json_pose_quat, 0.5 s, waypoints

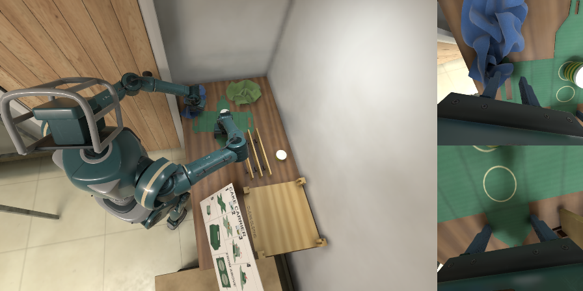R 516 -228 12, 0 0 -100, 50 -86 0, 83. L 571 -11 59, 16 5 -99, 21 -98 -2, 40. Base. Camera -24 -460 1179, 37 18 -91, 51 -86 4
{"right": {"position": [0.516, -0.228, 0.012], "rotation": [0.000, 0.965, 0.261, -0.001], "gripper": 0.083}, "left": {"position": [0.571, -0.011, 0.059], "rotation": [0.017, -0.991, -0.103, -0.082], "gripper": 0.040}, "base": [0.000, 0.000, 0.000]}

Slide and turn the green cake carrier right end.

{"right": {"position": [0.516, -0.228, 0.011], "rotation": [0.002, 0.965, 0.262, -0.001], "gripper": 0.074}, "left": {"position": [0.571, -0.010, 0.022], "rotation": [0.017, -0.991, -0.104, -0.083]}}
